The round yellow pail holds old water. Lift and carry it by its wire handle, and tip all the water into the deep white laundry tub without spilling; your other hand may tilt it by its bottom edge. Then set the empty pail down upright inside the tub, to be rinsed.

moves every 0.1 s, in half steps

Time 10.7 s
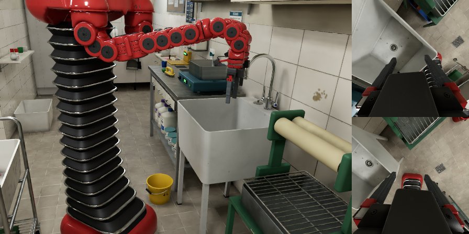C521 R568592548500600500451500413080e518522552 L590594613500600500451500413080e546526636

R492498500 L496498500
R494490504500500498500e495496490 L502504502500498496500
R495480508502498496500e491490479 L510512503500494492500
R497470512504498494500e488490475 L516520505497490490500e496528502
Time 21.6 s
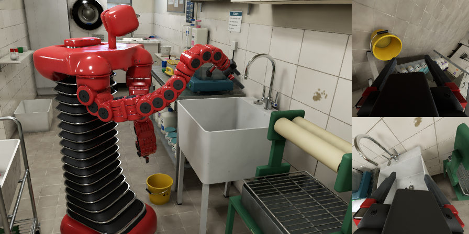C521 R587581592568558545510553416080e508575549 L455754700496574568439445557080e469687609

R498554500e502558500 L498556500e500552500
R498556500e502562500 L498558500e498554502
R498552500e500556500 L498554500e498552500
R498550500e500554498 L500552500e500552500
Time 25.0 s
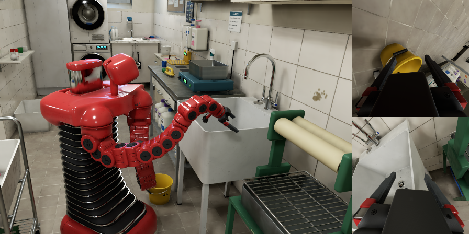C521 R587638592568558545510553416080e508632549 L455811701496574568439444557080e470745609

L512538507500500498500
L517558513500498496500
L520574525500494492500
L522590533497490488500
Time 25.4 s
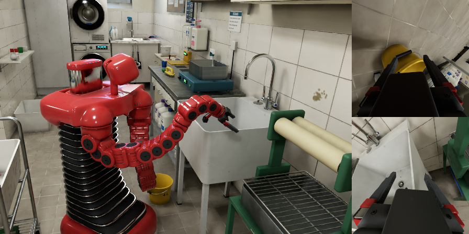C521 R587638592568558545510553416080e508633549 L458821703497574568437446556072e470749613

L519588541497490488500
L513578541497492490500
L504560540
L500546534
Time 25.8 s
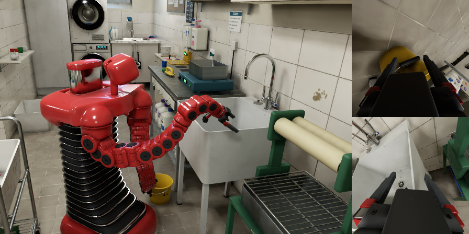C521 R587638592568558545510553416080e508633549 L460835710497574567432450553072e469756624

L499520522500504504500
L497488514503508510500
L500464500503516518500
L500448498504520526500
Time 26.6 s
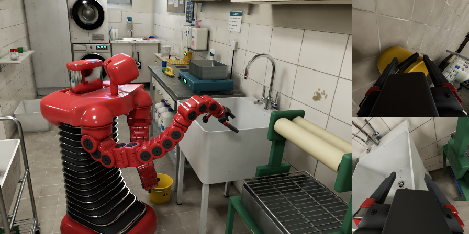C521 R587638592568558545510553416080e508633549 L461825713493570571458433562072e473752621

L510434503508526536500
L512436503508528536500
L518440507508528536500
L521442517508528536493
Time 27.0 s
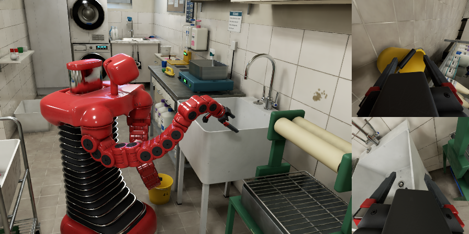C521 R587638592568558545510553416080e508633549 L463814713490565575484424563072e477748617

L526448526508528536500
L530458532508528534483
L534468538508528534500
L537474542508528534486
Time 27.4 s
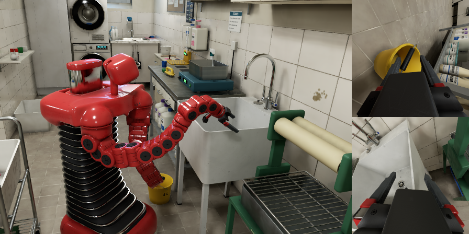C521 R587638592568558545510553416080e508633549 L468806718489560580512421560053e481745619

L537478542508528536500
L538480538508528536492
L538482532508528536500
L538484530508528534500
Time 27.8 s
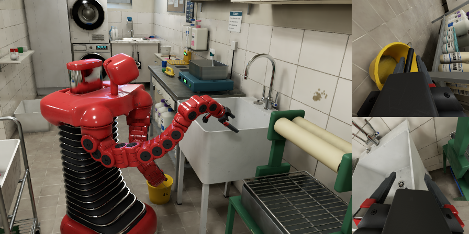C521 R587638592568558545510553416080e508633549 L474802725490553584539424553031e485745623

L538488524506526532500
L533490522506522526500
L523490517505514518500
L511492511503508510500
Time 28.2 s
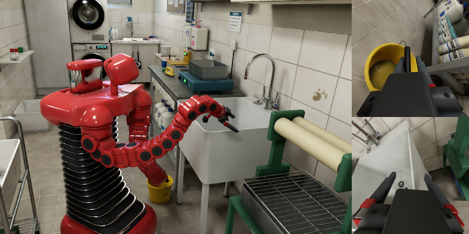C521 R587638592568558545510553416080e508633549 L480801729493549587558431544031e488745626

hold
L500498500500502500469
hold
hold
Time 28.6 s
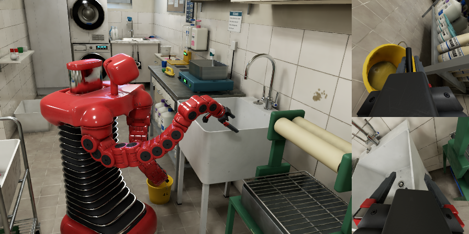C521 R587638592568558545510553416080e508633549 L481800730494549587559432543021e488745626

hold
hold
hold
L500490500
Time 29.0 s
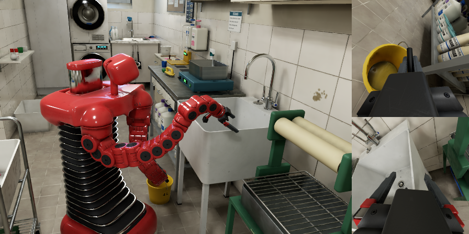C521 R587638592568558545510553416080e508633549 L481800730494549587559432542015e487745626

L500482502498500500500
L499464508498498502500
L493448518498498506500
L486436529495492510500e534458530
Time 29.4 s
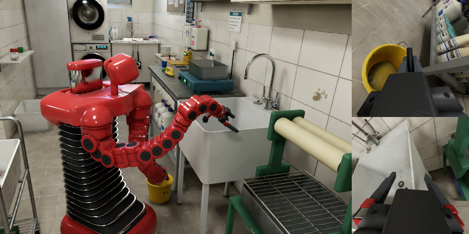C521 R587638592568559545510553416080e508633549 L481796731493551586560434544015e488743626

L479430543493484512500e558440557
L462430563491474513500e572426588
L449436579491470513500e555442607
L436440590493470508500e512484603
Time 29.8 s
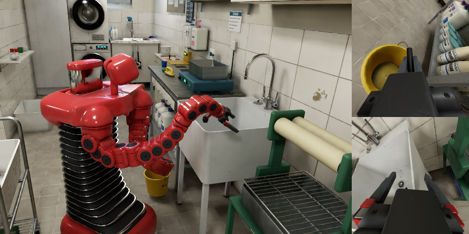C521 R587638592568558545510553416080e508633549 L475786741478555580558441556015e498732640

L426444591498474504500e486508599
L425452585502478502500
L431464576502484502500
L444472564
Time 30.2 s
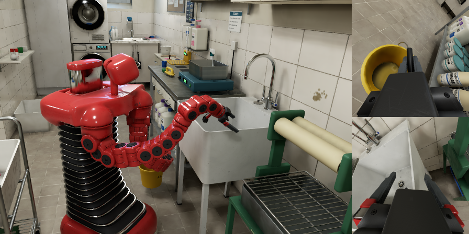C521 R587638592568558545510553416080e508633549 L463778757465556576551443565015e495733656

L457480551500496500500
L470486536e476512538
L479490523e477516523
L489490513
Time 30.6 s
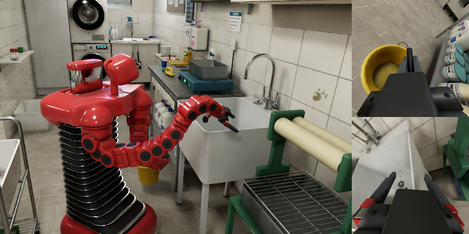C521 R587638592568559545510553416080e508633549 L457776764464556575549443566015e491735664

L494492506502500502500
hold
hold
hold
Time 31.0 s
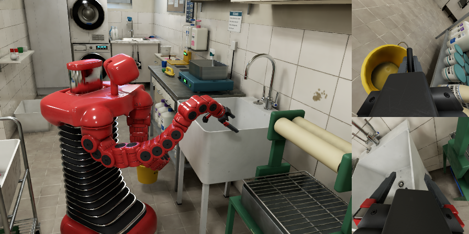C521 R587638592568559545510553416080e508633549 L456776765464555575550443566015e490736665

hold
hold
L500494498
hold
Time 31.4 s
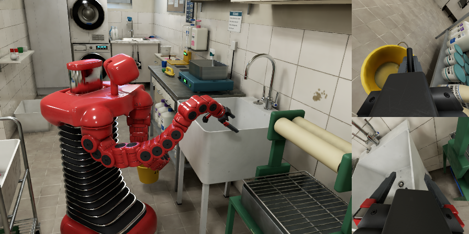C521 R587638592568559545510553416080e508633549 L456775765464555575550443566015e490736665

hold
hold
hold
hold
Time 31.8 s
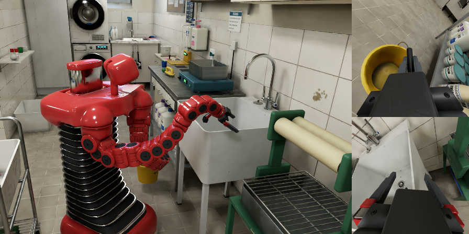C521 R587638592568559545510553416080e508633549 L456775765464555575550443566015e490736665

L500494500
R498492498e500496500 L500490500e502492500
R498484498e500490500 L500482500e502484500
R496474498e500480500 L500474498e502476500
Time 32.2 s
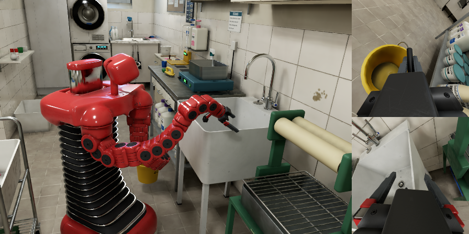C521 R587637592568558545510553416080e508632549 L456774765464555575550443566015e490735665

R496468500e500472500 L498466498e500468500
R496460500e500464500 L498458498e500462500
R498452500e500454500 L498450500e500454500
R498444498e500446500 L500442500e500448500
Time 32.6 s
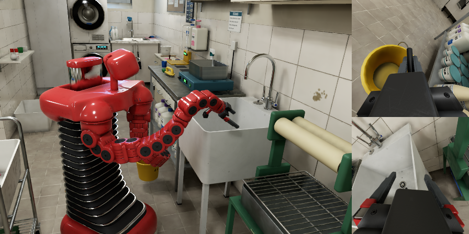C521 R587631592568558545510553416080e508626549 L456768765464555575550443566015e490728665

R498436498e500438500 L500434500e502442502
R498432498e500436500 L500430498e502440500
R498432500e500434500 L498430498e502442500
R498438500e500442500 L498436498e500444500
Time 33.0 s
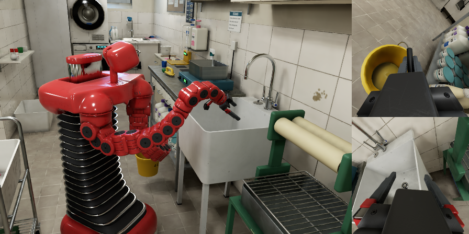C521 R587620592568558545510553416080e508614549 L456757765464555575550443566015e490718665

R496440498e500444500 L498438500e500444500
R496442498e500446500 L500442500e500446500
R498442498e500446500 L500442498e500446500
R498444498e500446500 L500442498e502446500
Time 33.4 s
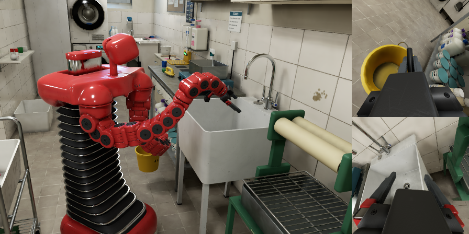C521 R587610592568558545510553416080e508604549 L456747765464555575550443566015e490708665

R498446498e500450500 L498444498e502448500
R496448498e500452500 L498446500e500450500
R496446500e500450500 L498444500e500450500
R496446498e500450500 L500444498e500448500
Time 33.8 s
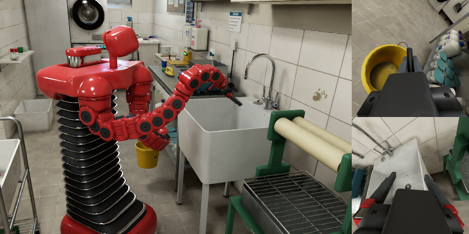C521 R587601592568558545510553416080e508595549 L456738765464555575550443566015e490699665

R498444498e500446500 L500442498e502446500
R498444498e500448500 L498444498e500448500
R498442500e500446500 L498440498e500446500
R496440500e500444500 L498440498e500446500
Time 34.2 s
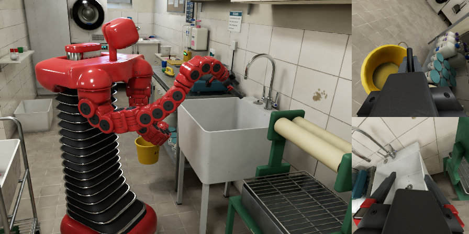C521 R587591592568558545510553416080e508586549 L456729765464555575550443566015e490689665

R496440498e500444500 L500438498e502444500
R496444498e500448500 L498442500e500446502
R498444498e500448500 L498442500e500446500
R498444498e500446500 L498442500e500446500
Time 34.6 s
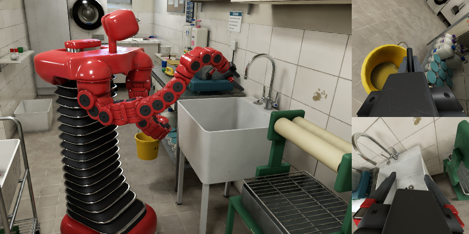C521 R587582592568558545510553416080e508576549 L456719765464555575550443566015e490680665

R498442498e500446500 L498440498e502446500
R496446498e500450500 L498444498e502448500
R496446500e500450500 L498444498e500450500
R496448498e500452500 L498446498e500450500
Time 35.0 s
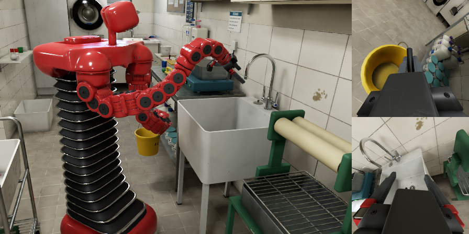C521 R587572592568558545510553416080e508567549 L456710765464555575550443566015e490671665

R496448498e500452500 L500446498e500448500
R496444498e500448500 L500442498e500446500
R498442498e500446500 L498440500e500446500
R498442498e500444500 L498440500e500446500
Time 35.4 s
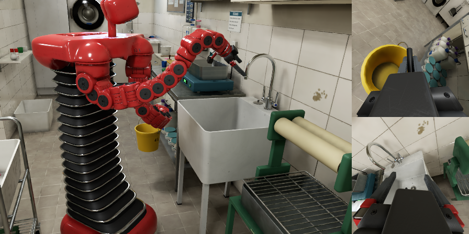C521 R587563592568558545510553416080e508558549 L456700765464555575550443566015e490661665

R496442498e500446500 L498442498e500446500
R496442498e500446500 L498440498e502444500
R496444498e500448500 L498442498e500446500
R498450500e502454500 L498448498e498450500
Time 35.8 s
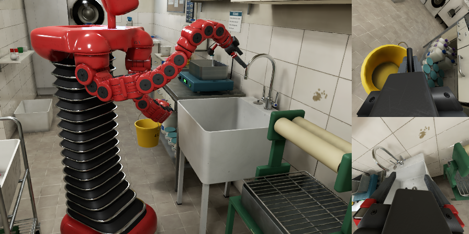C521 R587553592568558545510553416080e508548549 L456691765464555575550443566015e490652665

R498458500e502464502 L498456498e498456500
R496468498e502472500 L498466498e498464500
R496476498 L498474498
hold
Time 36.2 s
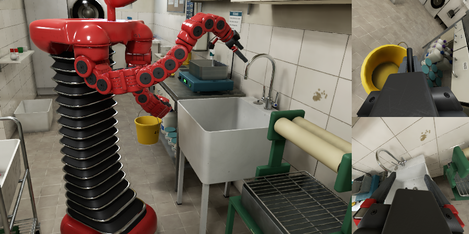C521 R587548592568559545510553416080e508542549 L456685765464555575550443566015e490645665

hold
L500492500
hold
hold
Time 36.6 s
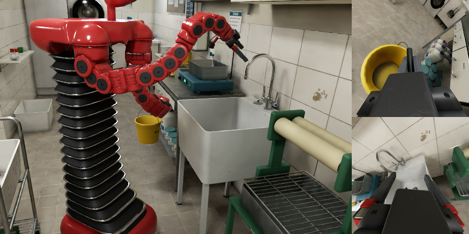C521 R587547592568559545510553416080e508542549 L456685765464555575550443566015e490645665

hold
R498494500502500500460 L492490504500502500500
R498494500502500500460 L485482513500506500500
R500494502504498500460 L474472528500512500500
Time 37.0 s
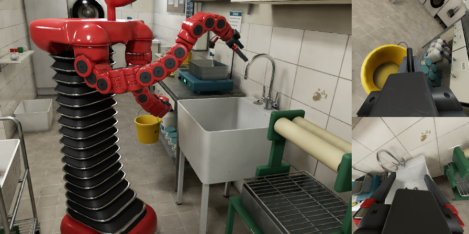C521 R587547592568558545510554416076e508541549 L455684766465556575550443565015e489644666

R500496502504498498460 L464460538500518500500
R500496502506498498460 L455444551502524502500
R500498504506498498460 L450426561504530502500
R500500502508496500467 L448404567502540502500
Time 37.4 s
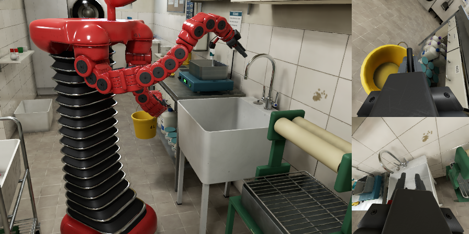C521 R588547593568556548511556418018e508543548 L449676774476556579558444558015e480645673

R498504502508496500500 L450380571502548502500
R496508500508496500500 L460354563504554502500
R492512499508498498500 L471346546504556502500
R492514499508498498500 L484354527504552502500
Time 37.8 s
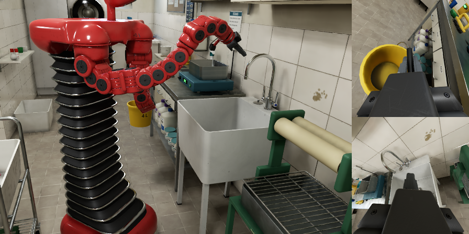C521 R588548593567554552513560421000e509546547 L441655785500557582573444538015e458639689

R490512499506498498500 L495370514504544500500e399438558
R490512501506498500500 L502390504502538500500e376450538
R488516501 L510386495502536500500e345442528
R486520501506498500500 L517378483500540500500e331420521
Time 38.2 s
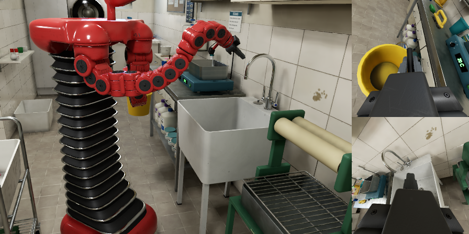C521 R587551593567552554514562423000e509552546 L441636787518556581580444520015e437628697

R482522503 L528362472502544498500e341394520
R480530505504500498500 L537352458500546498500e367374518
R479538509504500500500 L549348445500546498500e399368520
R479540511504500498500 L560346434502546498500e427372521
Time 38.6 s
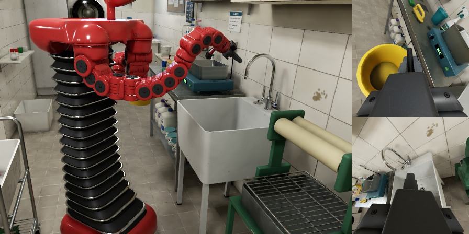C521 R584557595567549556515564425000e508561548 L447609781541557571583445497015e412608701

R479546513e495542514 L568350428502546496500e447378517
R479544515e490560533 L575360419502546496500e461380510
R477546519502500500500 L579366413502544496500e476382503
R476552526502502500500 L584374409502542496500e492394493
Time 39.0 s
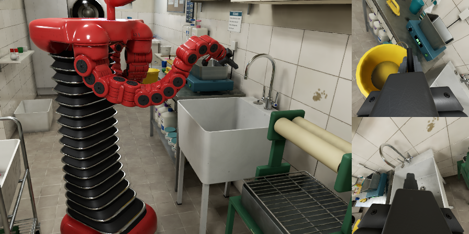C521 R581565597567548557516565426000e507572553 L460586767559557557579445474015e404585703

R478552529 L592380402504540496500e507400492
R476554534 L596388396504538496500e522408493
R476556536 L599398392502538496500e532424502
R476558540498502498500 L603406387502538496500e541432511
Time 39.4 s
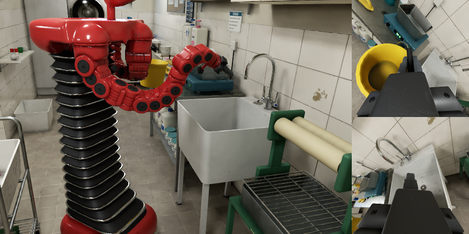C521 R577575603567548556515566426000e504583562 L476567749570557542571445457015e407568702

R479556541 L607416383500538496500e547442517
R479562545 L609426381500536496500e553448521
R479560547500502500500 L611436379500536494500e562452524
R477564550500502500500 L612444375500534496500
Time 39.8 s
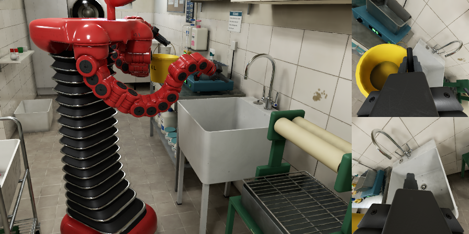C521 R574586611568547555515565426000e499594572 L495555729578557526560445442015e416556706

R477564556498502500500 L612454373500534496500
R480566557498504500500 L614466371500534496500
R480566559498504498500 L614474369500532494500
R480566563498502498500 L614488369498532496500
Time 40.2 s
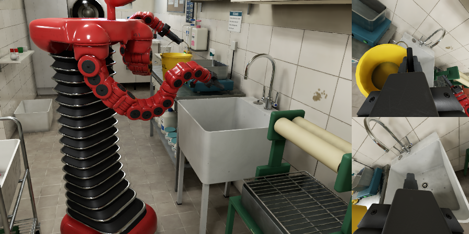C521 R570598621570548554514565425000e493604581 L516549707582556511547445431015e431549709

R480568565498502498500 L612494369496530498500
R482568567496502500500 L614502369496530498500
R482570569498504500500 L614512371498528498500
R482570571498504500500 L610522371498528498500
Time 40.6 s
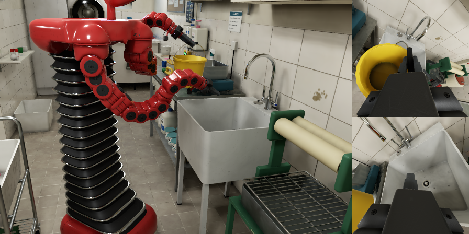C521 R568611633570549552513563424000e486613590 L536551685583556497535445424015e454546711

R482568571498504498500 L608532373496528498500
R483564573 L606540375496526500500
R483566573498502498500 L605546377496524500500e642550459
R485566573496502498500 L601552379498524500500e629556448
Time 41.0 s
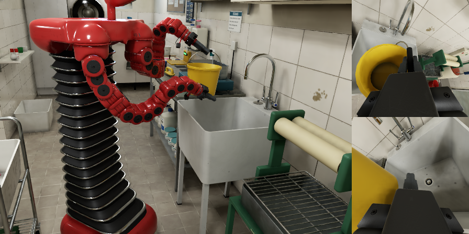C521 R565623646571549550512562423000e479620599 L556559664581556483522444420015e479552706

R486564571 L595556386498522500500e619562442
R484552569498502498500 L586558396496520500500e605572445
R488544559 L573552413496514500500
R489536547 L560546428496510498500
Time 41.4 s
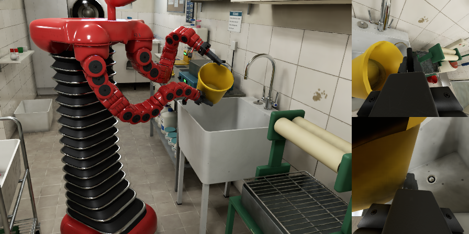C521 R564635658572550548511561421000e475624606 L572571646578557473512445417015e498563697

R492526537500502498500 L545534443496508498500
R492522529 L531526456496508498500
R493514520 L520516471
L511506483e521524489
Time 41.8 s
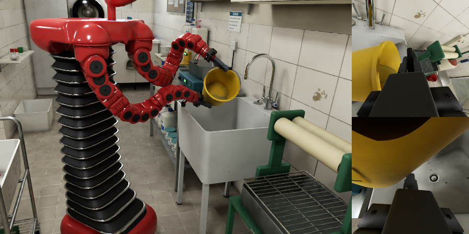C521 R563639664573549547510560421000e473626609 L579577639577557469508444417015e505569692

hold
R496496500500500500500
L498492496
hold
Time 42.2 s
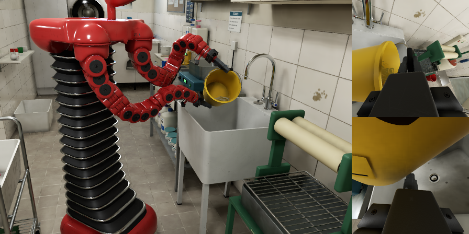C521 R563639664573550547510560421000e473626609 L579578638576557469508444418015e507570691

hold
hold
hold
hold
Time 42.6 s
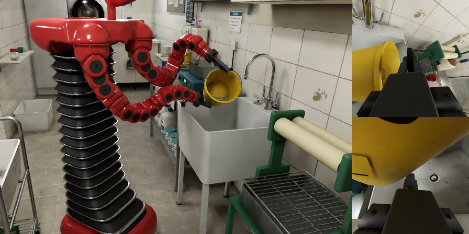C521 R563639664573550547510560421000e473626609 L579578638576557469508444418015e507570691

hold
hold
hold
hold
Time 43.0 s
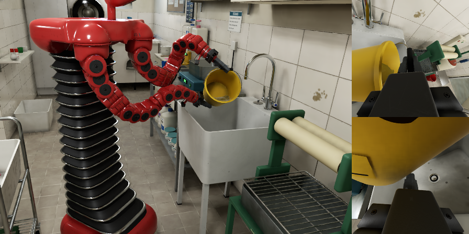C521 R563639664573550547510560421000e473626609 L580578638576556469508444418015e507570691

hold
hold
hold
hold
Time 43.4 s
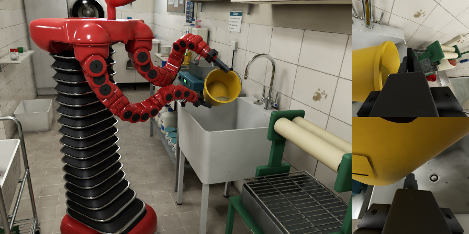C521 R563639664573550547510560421000e473626609 L579578638576556469508444418015e507570691

hold
hold
hold
hold
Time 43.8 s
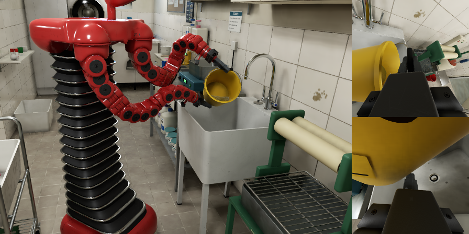C521 R563639664573550547510560421000e473626609 L579578638576556469508444418015e507570691

hold
hold
hold
hold
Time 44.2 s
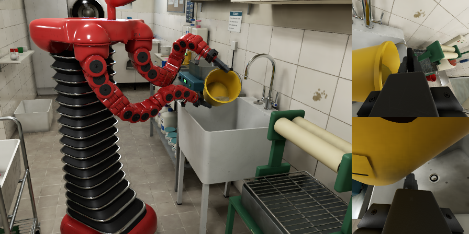C521 R563639664573550547510560421000e473626609 L580578638576556469508444418015e507570691

hold
hold
hold
hold
